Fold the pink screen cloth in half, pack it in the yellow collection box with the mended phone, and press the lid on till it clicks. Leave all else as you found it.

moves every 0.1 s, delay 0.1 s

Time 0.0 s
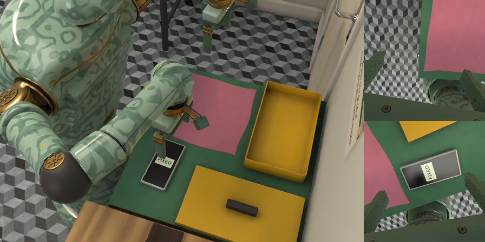C555 R495722397500600500452500412110e449669341 L524718478499600500453499412110e520670550

hold
B499501506
B498504521
B496508538
R500499503 L500500503 B494511551
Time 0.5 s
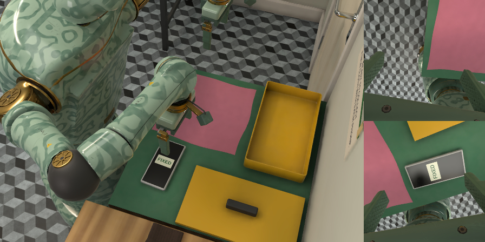C555 R498722402500600501456501410110e452669343 L523718484499600500457500410110e517670554

B493512557
B493511553
B495509542
B497506525
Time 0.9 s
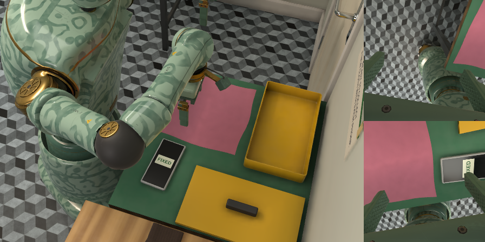C555 R506722424500600500471500404110e471669357 L519718509499600499472499404110e502670576

hold
hold
hold
hold
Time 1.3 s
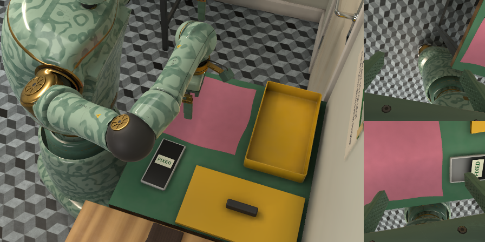C555 R507722427500600501474501404110e476669362 L517718512499600500474499403110e497670582

hold
hold
hold
R497502501500506500460 L498502497500497500460
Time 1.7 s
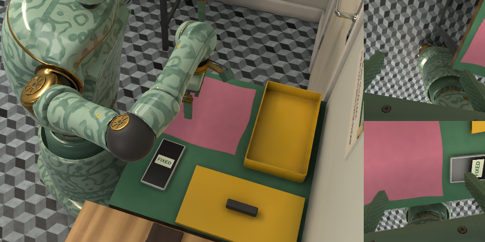C555 R507722427500600501474501404110e475669362 L517718513499600500474499403110e497670582

R494504501500513500460 L495505493500492500460e507503495
R491507501500520500460 L493509488500488500460e511505493
R488509501500525500466 L492512485500485500467e513504491
R486510502500528500500 L491513483500483499500
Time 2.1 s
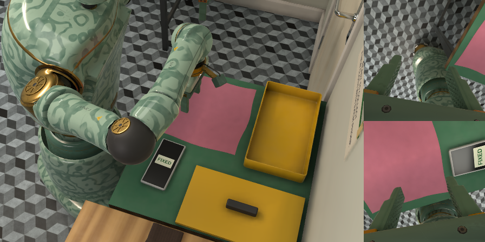C555 R504725428500600500448500415037e476671361 L515722508499600500491500400037e501671579

R486511502500529500500 L490513482500482499500
R486511502500530500500 L490513482499482500500
R486511502500530500500 L491514483499482500500
R486511502500530500500 L490514483499482500500
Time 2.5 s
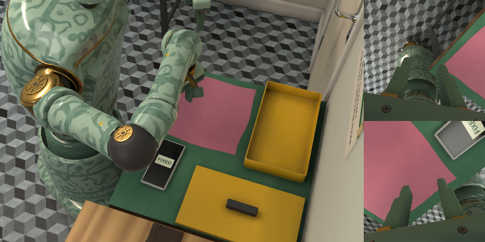C555 R498730429500600500416500446037e476675359 L511728500500600500518500402037e507672572

R485511502500530500500 L490513482500482500500
R486511502500530500500 L491513482500482500500
R486511502500530500500 L491513483499482499500
R486511502500530500500 L490513483499482499500
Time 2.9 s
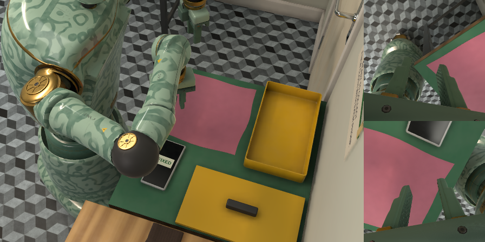C555 R492736429500600500401500488037e477680359 L507734492500600500544500410037e514672564

R485511502500530500500 L490513483499482500500
R486511502500530500500 L491514482500481500500e513502479
R487510502501530500500 L491513482500482500500
R487510502501528500500 L491512484499483499500
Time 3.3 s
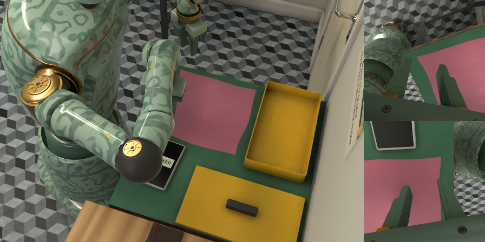C555 R486741430500600500406500533037e479686358 L502740484499600501567501426037e520674554

R488509501500525500500 L492511486499485499500
R491506502500519500500 L494508490499489500500
R494504501500512500500 L496505493500493500500
R496502501500506500500 L498502496
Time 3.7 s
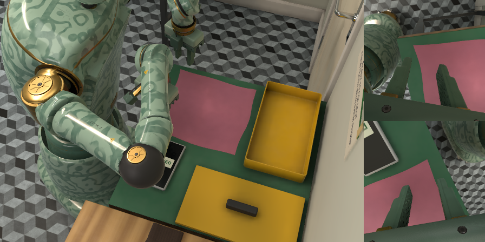C555 R483744431500600500419500559037e480690358 L500744480500600500579500439037e523676547

L499500499500499500500
hold
R500499500
hold
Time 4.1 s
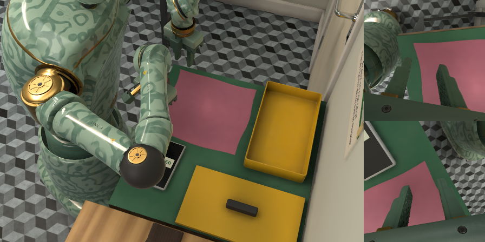C555 R482744431500600500420500561037e480690358 L500744479500600500580500439037e523676547

hold
hold
L499499501
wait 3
R499512501 L498512498
R498523501500501500500 L496523497500501500500
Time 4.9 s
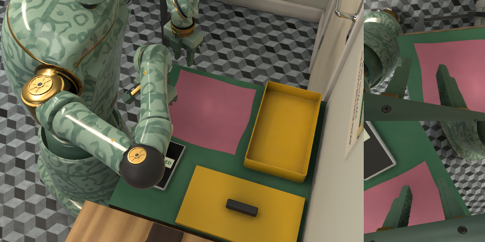C555 R482746431500600500420500561037e480691358 L499746479500600500580500439037e524677546

R498524500 L497525497
R499520501 L498520498
R499518501 L499517500
R499516500 L499516501
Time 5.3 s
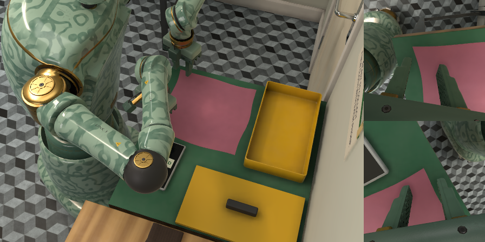C555 R482756431500600500421500561037e481697359 L498756478500600501579501439037e526683543

R499509500 L499510500
R499502500500500500500 L499503500
hold
hold
L500500500
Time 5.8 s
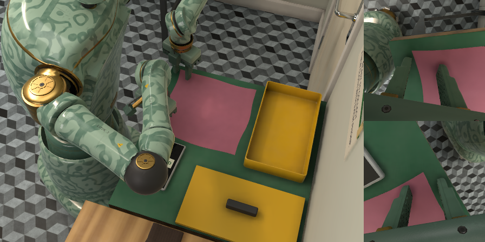C555 R482758431500600500421500561037e481698359 L498758479500600500579500439037e526685543

L500501500
L500501500
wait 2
L499501500
hold
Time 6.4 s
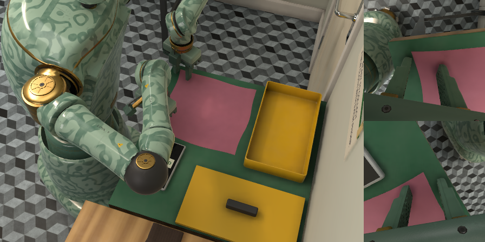C555 R482758431500600500421500561037e481698359 L498759479500600500579500439037e526685542

L500501500
L500500500
hold
hold
L500501500
hold
L500502500
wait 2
R500502500500500501494 L500502500500500500494
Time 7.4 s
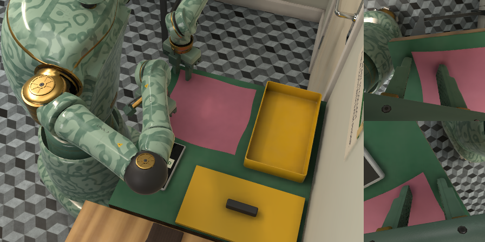C555 R482758431501600500421501561038e481698359 L498759479500600500579500439037e526685543

hold
R499501500501500501494 L499502501500500500494
hold
R498502501500500500494 L499501501501500500494
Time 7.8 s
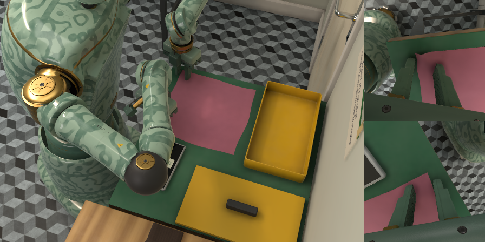C555 R482758431500600500421500561027e481698359 L499759478500600499579499439028e526685543

hold
R498502501500500501494 L499502501501500501494
hold
R498501500501500501494 L498502501500500500494
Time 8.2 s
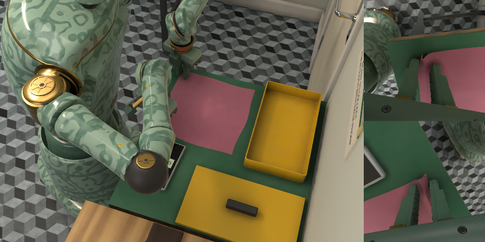C555 R482758431501600499421501561016e481698359 L499759478500600500579500439018e526685542

hold
R498502501500500501497 L499502501500500500496
R498502501500500501500
R498502500500500501497 L499502501501500501497
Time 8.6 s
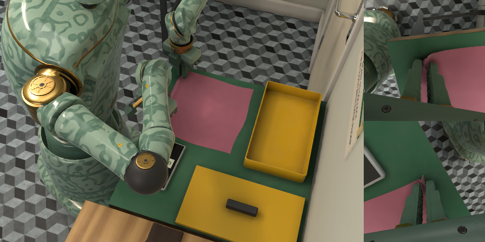C555 R482758431501600500421501561007e481698359 L498759478501600499579499439010e526685543

hold
L499502501501500500497
hold
R498502500501500501497 L499502501500500500500
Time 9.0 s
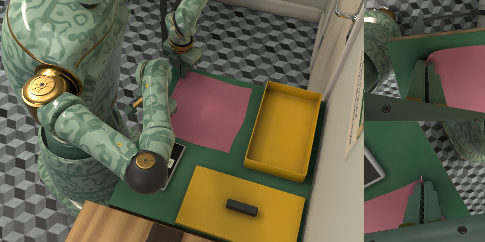C555 R482758431501600500421501561002e481698359 L498759478500600500579500439002e526685542

hold
hold
R498502500500500501504 L499502501501500500504
hold
hold
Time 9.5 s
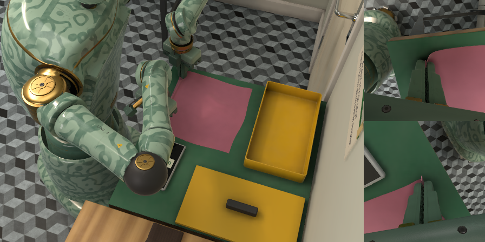C555 R482758431500600500421500561002e481698359 L498759478500600500579500439002e526685542

hold
hold
R504490498 L504490499
R510478496 L510478497
R517471493499500500500 L516471494
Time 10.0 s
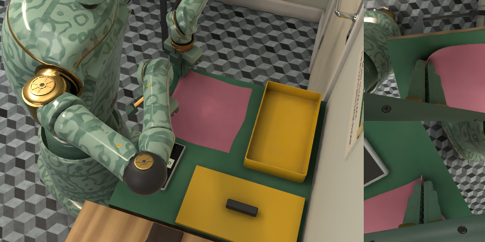C555 R484753430499600501421499561002e480695358 L501755478500600500579500439002e526682543

R522471492 L521470492500500500500
R528471489 L527469490
R534471487 L533471487
R538479486 L538479485500500500500
